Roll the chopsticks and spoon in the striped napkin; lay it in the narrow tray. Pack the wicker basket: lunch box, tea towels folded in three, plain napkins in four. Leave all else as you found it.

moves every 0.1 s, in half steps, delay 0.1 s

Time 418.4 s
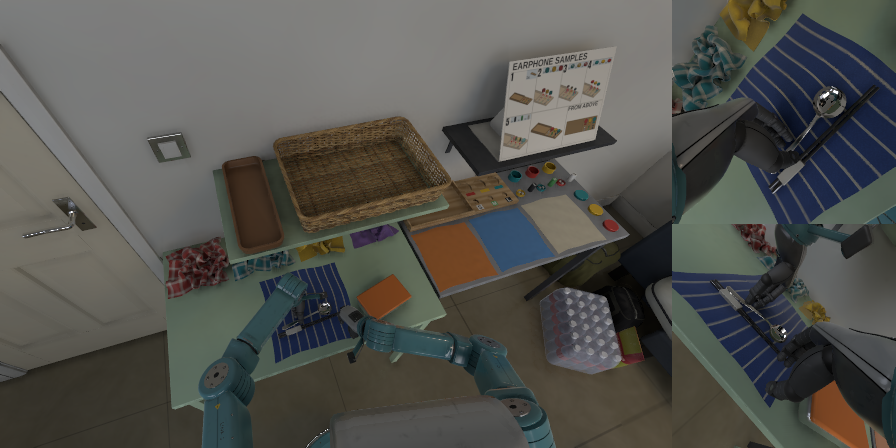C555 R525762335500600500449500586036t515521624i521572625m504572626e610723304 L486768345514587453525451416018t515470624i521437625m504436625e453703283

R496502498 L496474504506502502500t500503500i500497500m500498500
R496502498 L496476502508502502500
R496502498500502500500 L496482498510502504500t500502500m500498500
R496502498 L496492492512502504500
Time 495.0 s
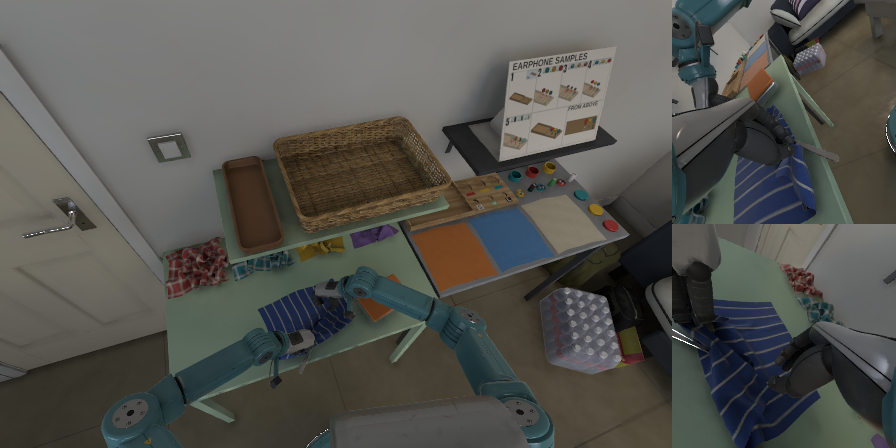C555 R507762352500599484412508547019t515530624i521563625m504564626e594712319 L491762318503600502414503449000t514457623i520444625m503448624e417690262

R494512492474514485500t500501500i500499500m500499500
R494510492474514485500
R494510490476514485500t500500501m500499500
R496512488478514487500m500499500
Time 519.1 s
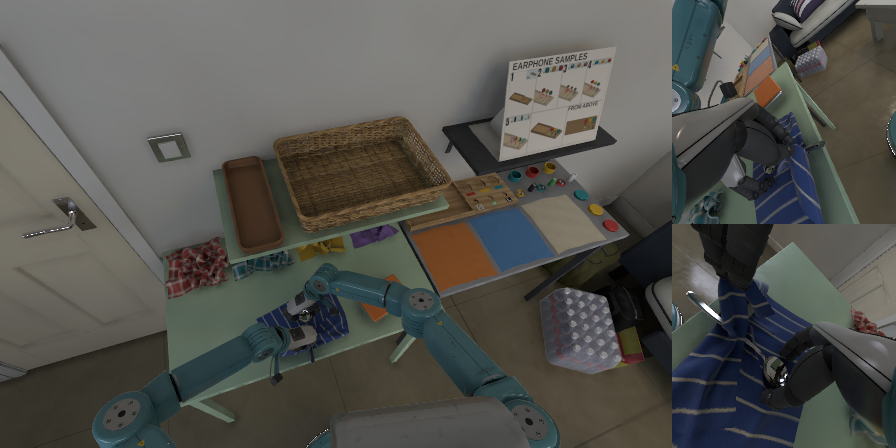C555 R490770348519598504404520478061t515508624i521584625m504585625e563695323 L493752317503600502414503449000t514457623i520444625m503448624e416685262

Rt500509500i500495500m500498500
Rt500502500i500498500
Rt500501500i500497500m500497500
Rt500501500m500499500
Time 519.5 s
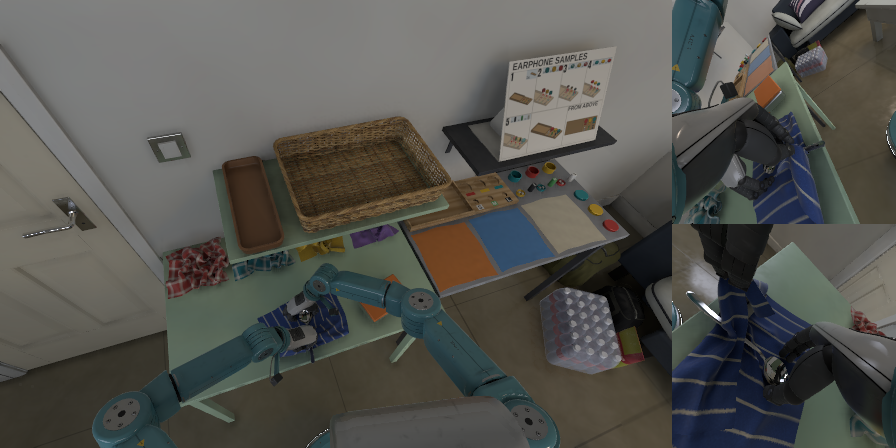C555 R490770348519598504404520478053t516514624i521581625m504582625e563695323 L492752317503600502414503449000t514457623i520444625m503448624e416686262

Rt500506500i500496500m500499500
Rt499500500i500499500
Rt500503500i500497500m500498500
Rt500506499i500495500m500497500
Rm500497500
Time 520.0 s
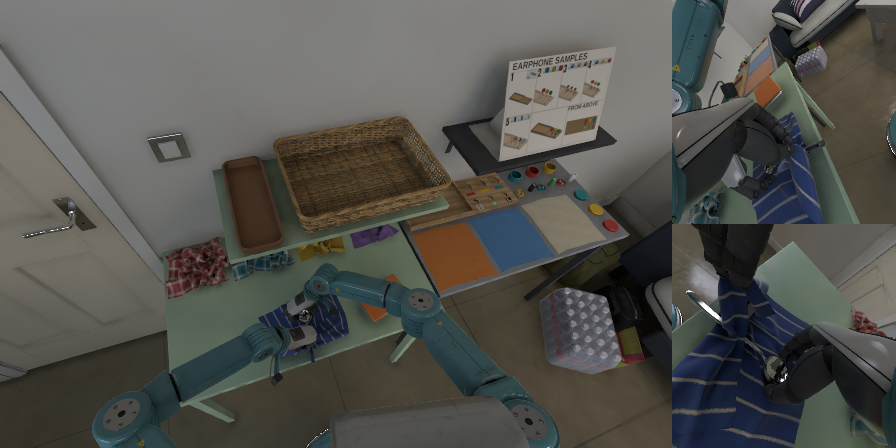C555 R490770348520598504404520478048t515516624i521579625m504581625e563695323 L492752317503600502414503449000t514457623i520444625m503448624e416685262

Rt500506499i500496500m500497500
Rt500506500i500495500m500497500
hold
Rm500498500
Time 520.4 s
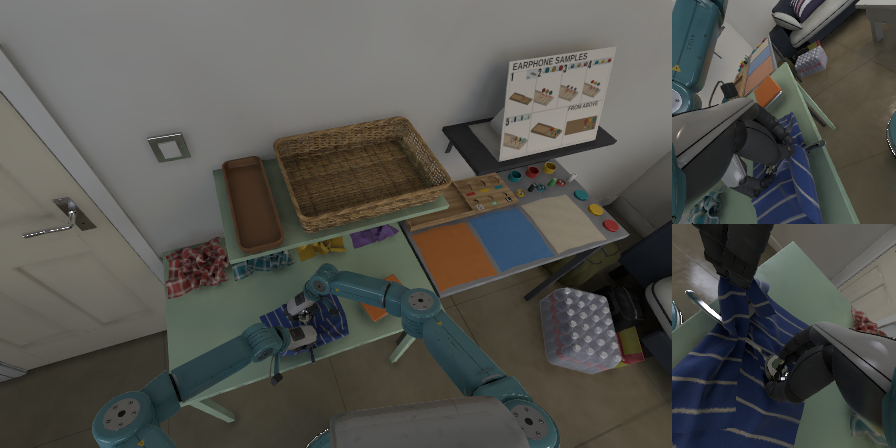C555 R491770348520598504404520478041t515520624i521576625m504577625e563695323 L492752318503600502414503449000t514457623i520444625m503448624e416685262

Rt501507499i500494499m500498500
Ri500493499m500498500
hold
hold
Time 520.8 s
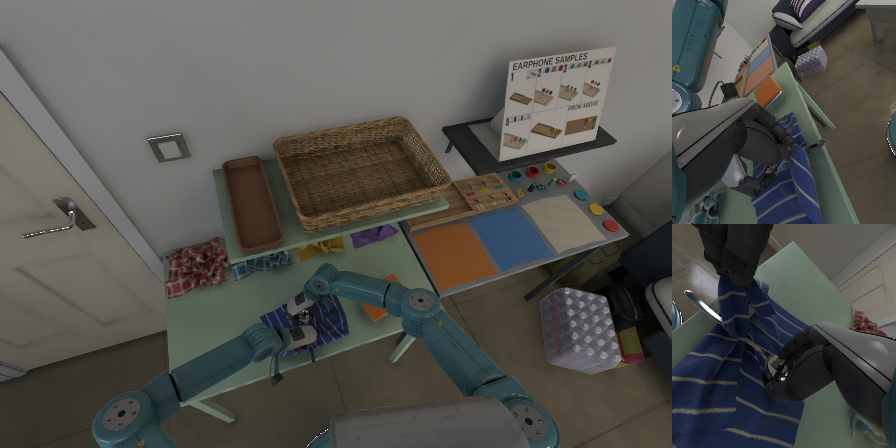C555 R491770348520598504404520478039t515521624i522576625m504575625e563695323 L492752318503600502414503449000t514457623i520444625m503448624e416685262

hold
L502504494
L504506488
L506508482
L508510480
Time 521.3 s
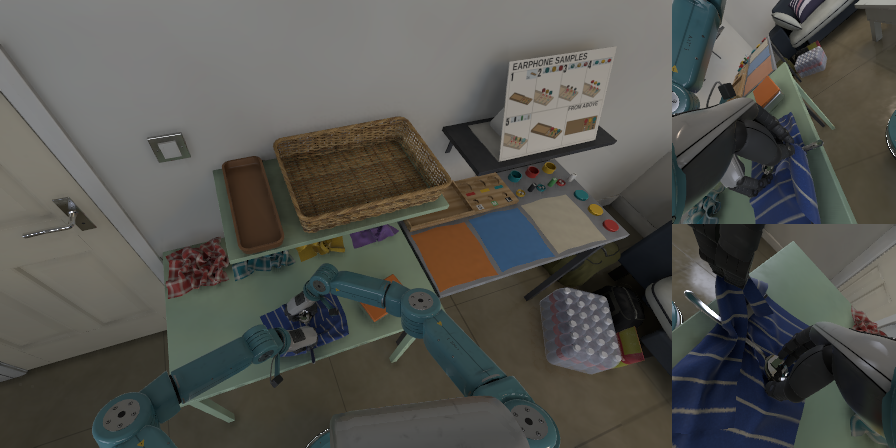C555 R491770348520598504404520478039t515521624i522576625m504574625e563695323 L493753316503600502414503449000t514457623i520444625m503448624e416686262

L509514476
L509514474
L507514476
L508514480
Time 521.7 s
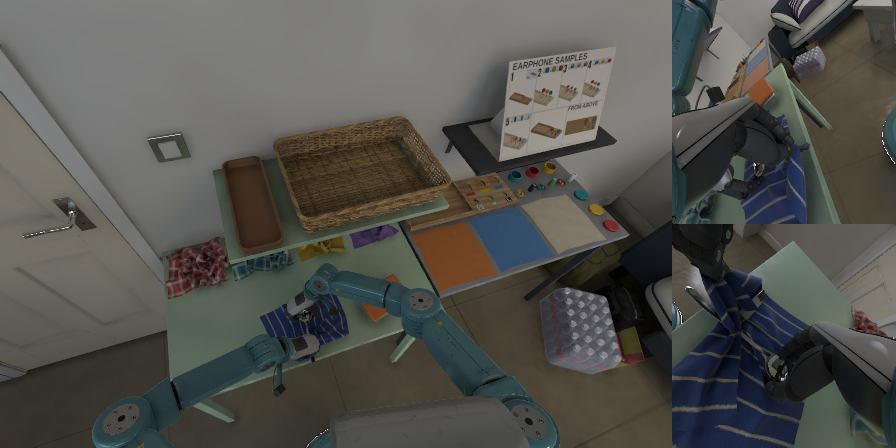C555 R491770348520598504404520478039t515521624i522576625m504574625e563695323 L495755311503600502414503449000t514457623i520444625m503448624e415688260

L508516482
L506516482
L506518482
L506520482
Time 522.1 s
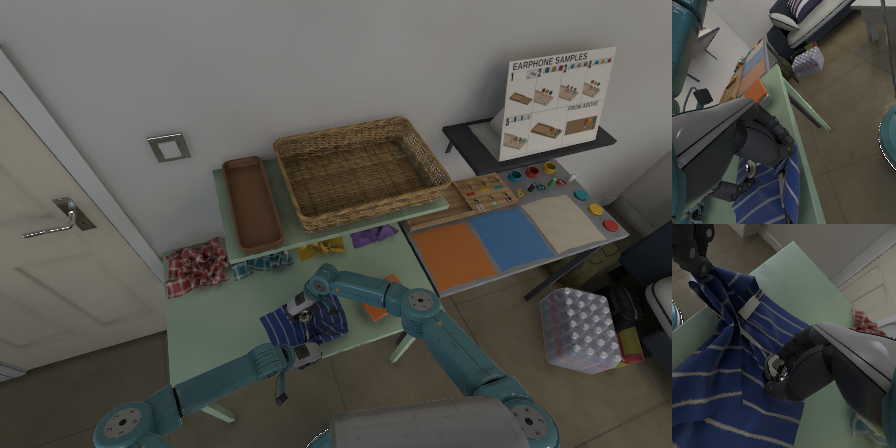C555 R491770348520598504404520478039t516521624i522576625m504574625e563695323 L496758307503600502414504449000t514457623i520444625m503448624e415691258

L506522484
L506522484
L506520486
Rt500505499i499495500m500498500 L506520486
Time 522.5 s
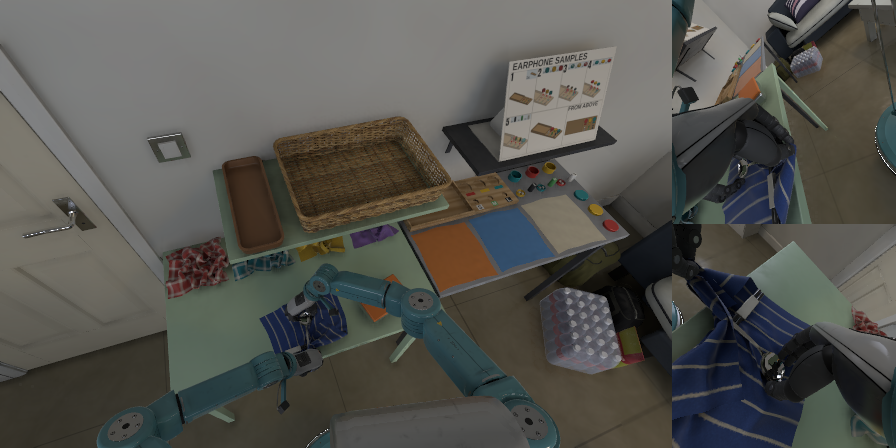C555 R491771348520598504405520478035t516523624i522573625m504574625e563695323 L497763304503600502414503449000t514457623i520444625m503448624e415694256

Rt499495501i500502501m500499501 L504518490
Ri500503501 L504516492
L502512494
Ri500503501
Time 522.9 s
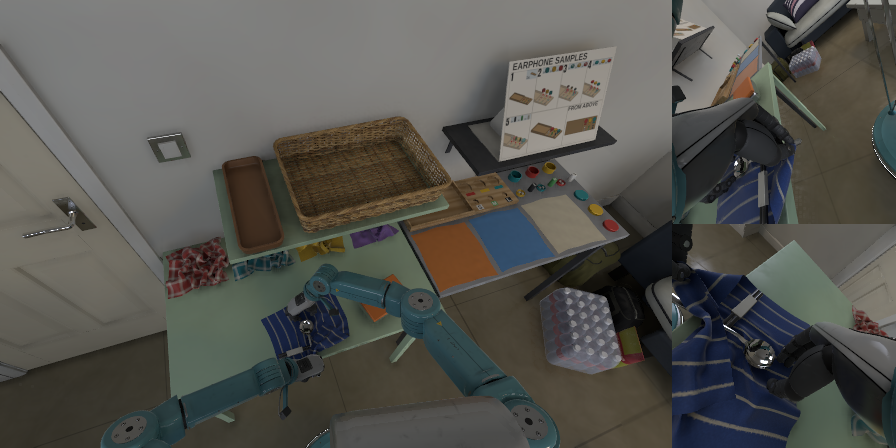C555 R491771348520598504405521478033t516523624i521570625m504572625e563695323 L498767301503600502414503449000t514457623i520444625m503448624e416697255

L500502498
Ri500503500
Ri500504500m499500500
hold
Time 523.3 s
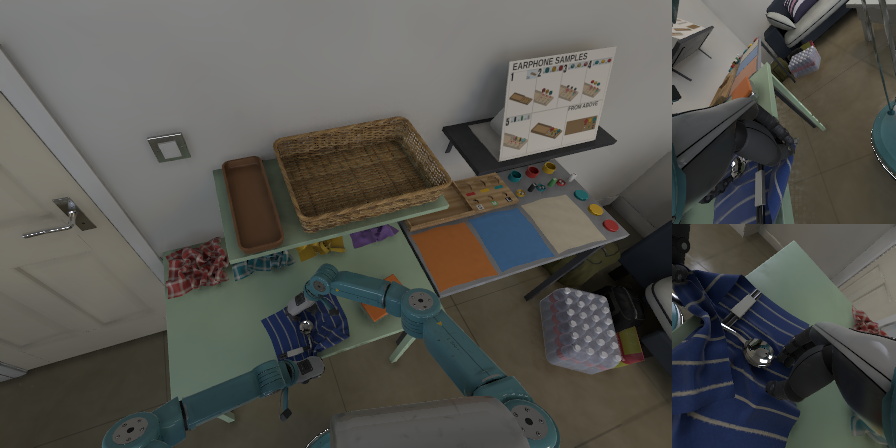C555 R491771348520598504405521478035t515521624i521571625m504572625e563695323 L498768301503600502414503449000t514457623i520444625m503448624e416698255

R500500500
Ri500503501
R500498500t500501500i500501500
R500492498500498502500t500506499i500497499m501498499
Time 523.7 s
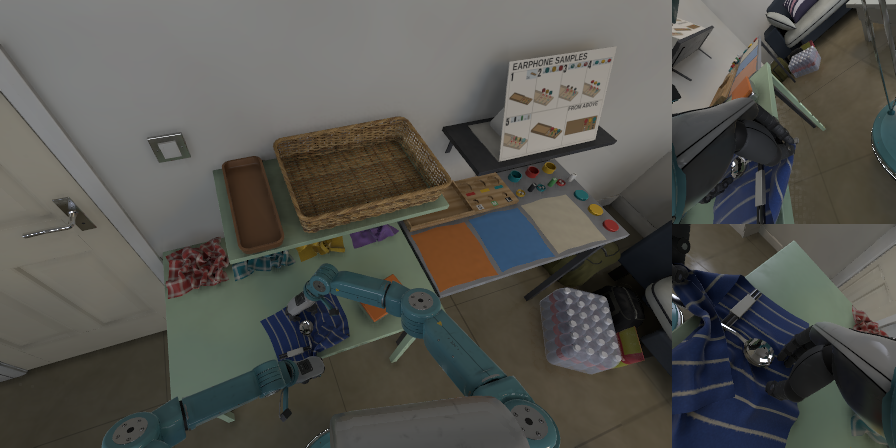C555 R491770348520598504405521478036t515521624i521573625m503572625e563695323 L498768301503600502414503449000t514457623i520444625m503448624e416698255

R500484498500498504500t500502500i500497500m501498500
R502478496498498504500t500503500i500496500m500496500
R502480496498496504500t500503501i500497501m500496501
R500486494498496506500i500496500m500496500
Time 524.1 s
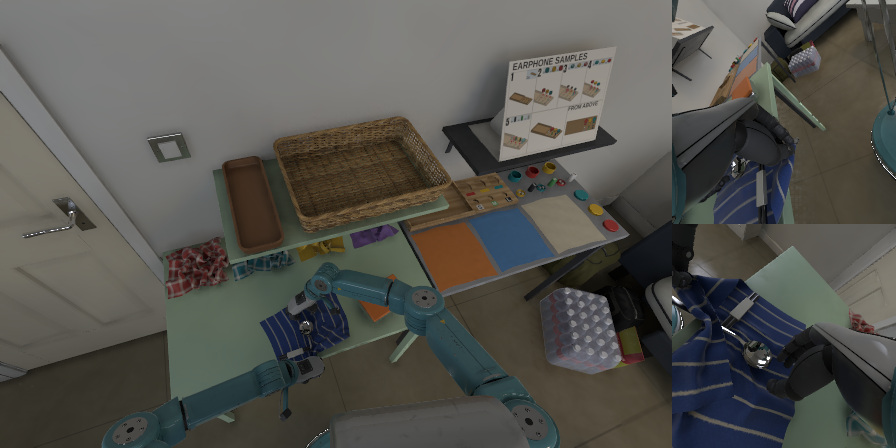C555 R491768347518598504404519477030t515524624i521570625m504570625e566694324 L498768301503600502414503449000t514457623i520444625m503448624e416698255

R504492488498496508500t500504500i500495500m500496500
R507496478498496508500t500506498i500496499m500497499
R509500468496498510500t500502500i500498500m500498500
R513502456496498512500t500503500i500499500m500499500
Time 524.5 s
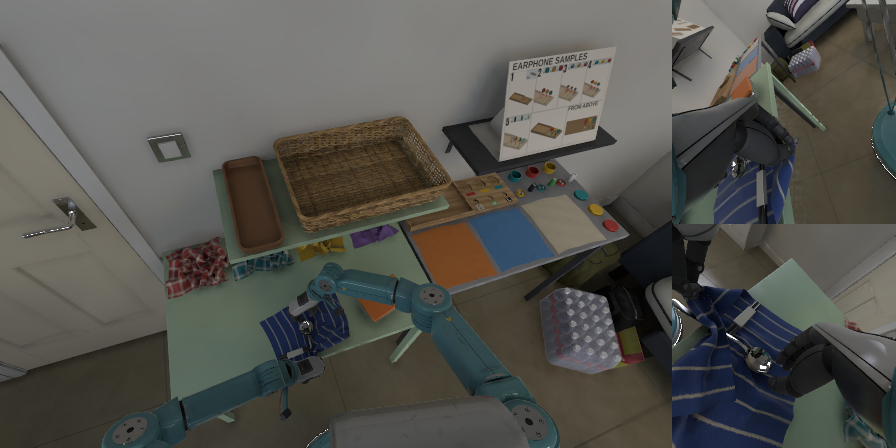C555 R491765344513599504404513474020t515529624i521565625m504565625e571694326 L498768301503600502414503449000t514457623i520444625m503448624e416698255

R517500450496496512500t500508498i500495499m500498499
R517500446496496512500t500499500i500499500m500499500
R515502452496498512500t500504499i500497500m500498500
R511502464496500508500t500497501i500501501m500499501
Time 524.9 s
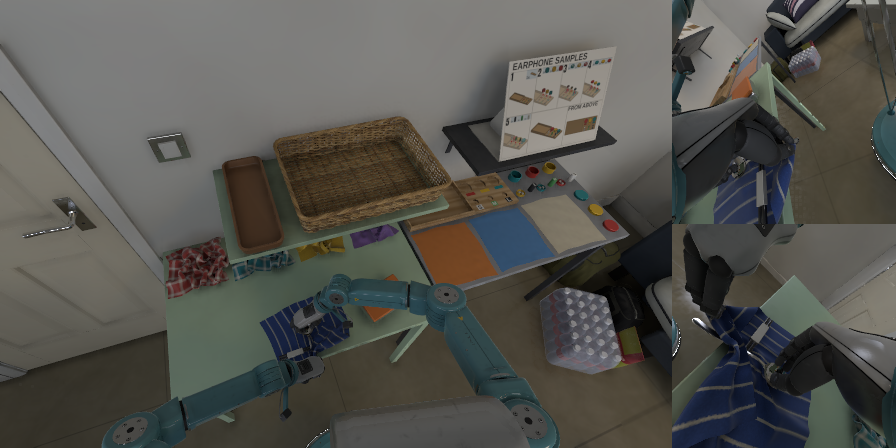C555 R494765334504600502404504472012t516535623i521561625m504563625e581696327 L498768301503600502414504449000t514457623i520444625m503448624e416698255

R507502478496500504500t500501500i500499500m500499500
R504508488t501509498i500494498m500497499
R502514496t500500501i500499500m500499500
R500518498t500504499i500496499m500498499
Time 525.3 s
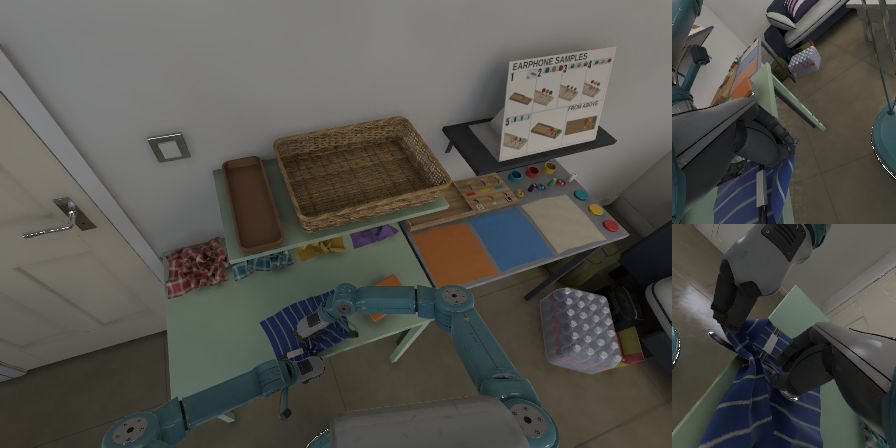C555 R496766328500600500404500471010t516535623i521560625m504561625e586698327 L498768301503600502414503449000t514457623i520444625m503448624e416698255

R500516498t499495501i500503501m500500501
R500514500
R500510500
Rt500498501
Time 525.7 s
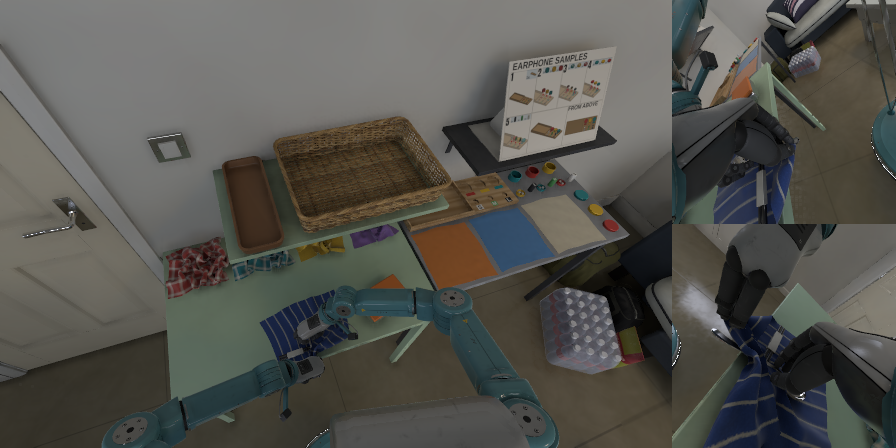C555 R496770328500600500404500471010t515535624i521560625m504561625e585700326 L498768301503600502414503449000t514457623i520444625m503448624e416698255

hold
Rt500502500i500498500m500497499
R500500500t500505500i500496500m500494500
Rt500505500i500496500
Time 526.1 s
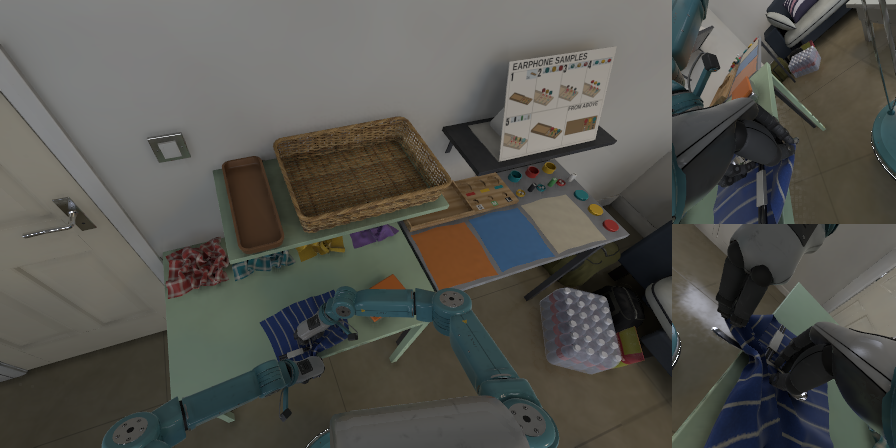C555 R496770328500600500404500471010t515534624i521560625m504559625e585700326 L498768301503600502414503449000t514457623i520444625m503448624e416698255

Rt500504500i500496500m500495500
Rt500504500i500496500m500494500
Rt500499500i500495500m500499499
Rt500502499i500499500m500498499
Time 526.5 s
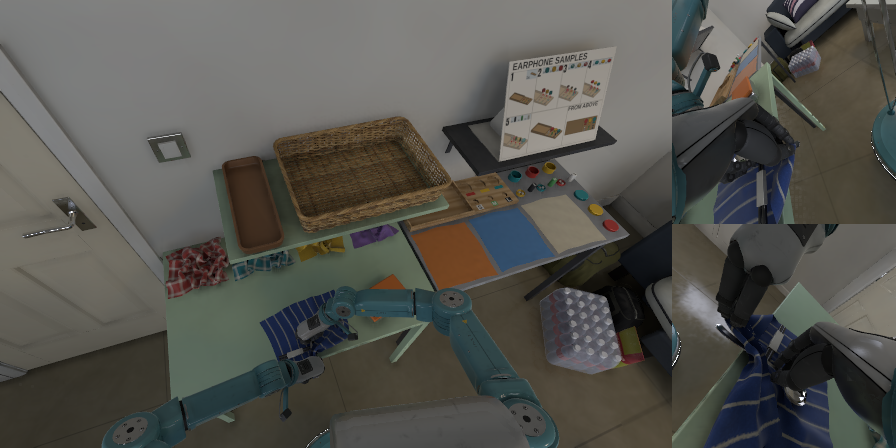C555 R496770328500600500404500471002t515537625i521556626m504554626e585700326 L498768301503600502414503449000t514457623i520444625m503448624e416698255

Rt501515495i499492497m500494497
Rt503527489i499485493m501490496
Rt504533484i498480490m501488494
Rt504526486
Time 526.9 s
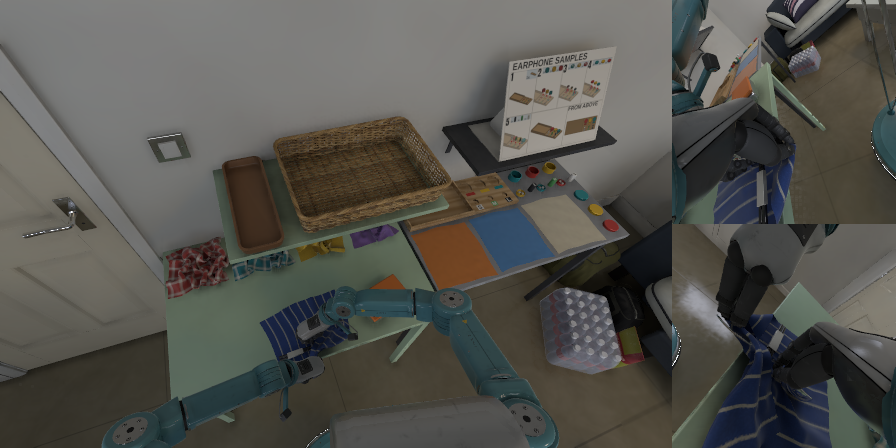C555 R496770328500600500404500471000t515545622i522552624m504549624e585700326 L498768301503600502414503449000t514457623i520444625m503448624e416698255

Rt503520490i497486493m500494497
hold
Ri498485493
hold
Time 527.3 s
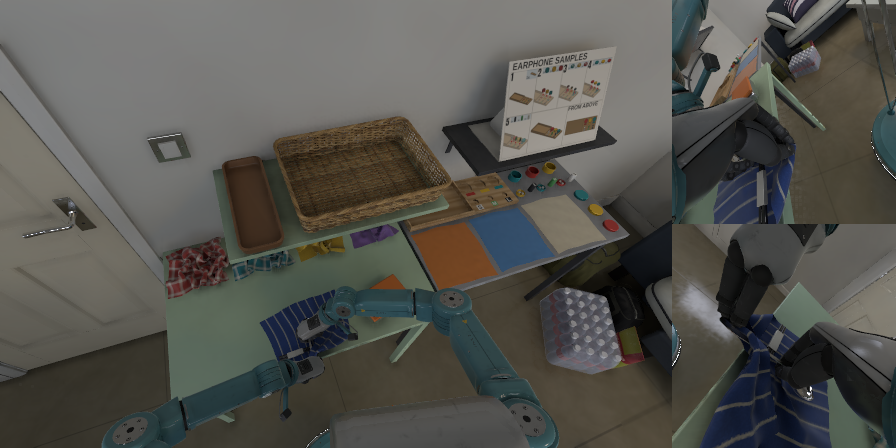C555 R496770328500600500404500471000t513547622i516554625m503548624e585700326 L498768301503600502414503449000t514457623i520444625m503448624e416698255

hold
hold
hold
R500498502
R498498506
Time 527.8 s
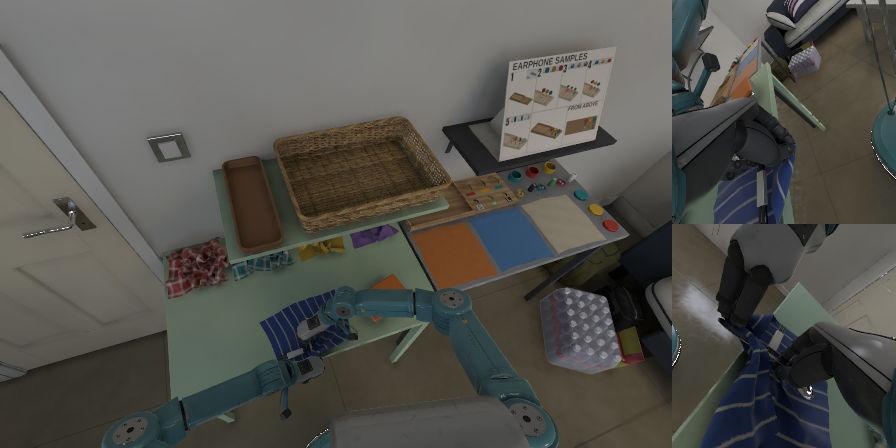C555 R496770328500600500404500471000t514548621i521553625m503548624e585700326 L498768301503600502414503449000t514457623i520444625m503448624e416698255

R498496508
R496496510
R496496512
R496498512
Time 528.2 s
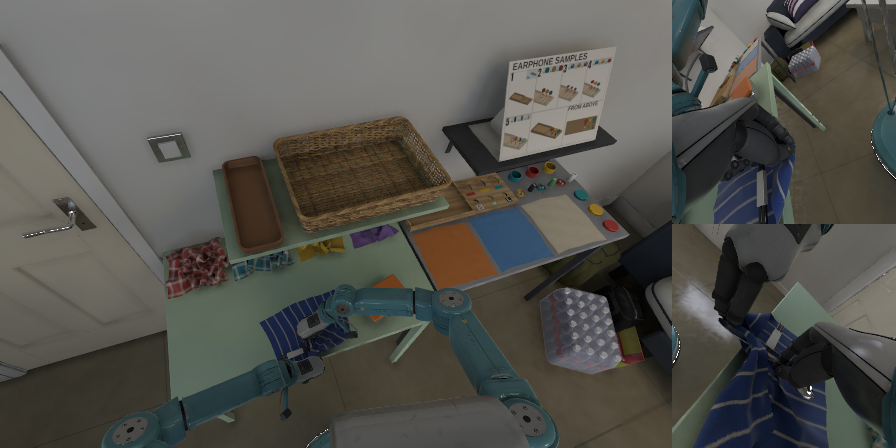C555 R495770330500600500404500471000t514548621i521553625m503548624e584700326 L498768301503600502414503449000t514457623i520444625m503448624e416698255

R496500512
R496500514
R496500516
R494500518
